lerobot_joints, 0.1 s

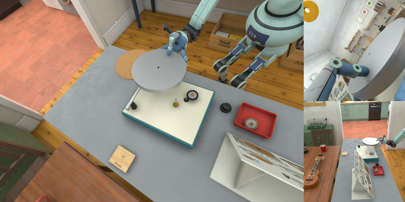R joints 8 45 91 146 84 20, 714 37 211, 82 45 35, 30 17 -94, 136, tips 0 21 117, 86 60 132, -83 59 133. Torso joints 155. Base. Camera 929 428 625, -11 -47 -87, -87 48 -15
{"j1.pos": 7.9, "j2.pos": 45.3, "j3.pos": 91.1, "j4.pos": 146.3, "j5.pos": 84.3, "j6.pos": 19.9, "grip.pos": 96, "thumb_x.pos": 0.0, "thumb_y.pos": 21.4, "thumb_z.pos": 116.8, "index_x.pos": 85.7, "index_y.pos": 59.7, "index_z.pos": 132.0, "middle_x.pos": -83.2, "middle_y.pos": 59.1, "middle_z.pos": 133.0, "t1.pos": 155.0, "forward.pos": 0.0, "left.pos": 0.0, "turn_left.pos": 0.0}

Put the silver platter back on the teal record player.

{"j1.pos": 3.1, "j2.pos": 44.9, "j3.pos": 92.0, "j4.pos": 150.5, "j5.pos": 83.6, "j6.pos": 17.1, "grip.pos": 85, "thumb_x.pos": 0.0, "thumb_y.pos": 32.7, "thumb_z.pos": 91.5, "index_x.pos": 80.1, "index_y.pos": 47.0, "index_z.pos": 140.0, "middle_x.pos": -77.8, "middle_y.pos": 46.3, "middle_z.pos": 140.3, "t1.pos": 155.1, "forward.pos": 0.0, "left.pos": 0.0, "turn_left.pos": 0.0}
